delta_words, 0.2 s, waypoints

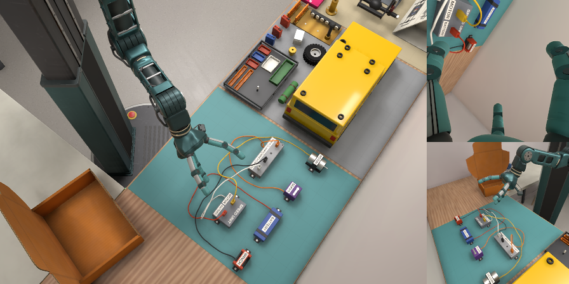R 9 1070 359, 64 40 -66, 41 -90 -15, 148, tips 0 -85 153, 73 42 153, -73 42 153. Base. Camera 2056, 0 92 39, 100 0 0

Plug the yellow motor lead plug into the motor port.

done
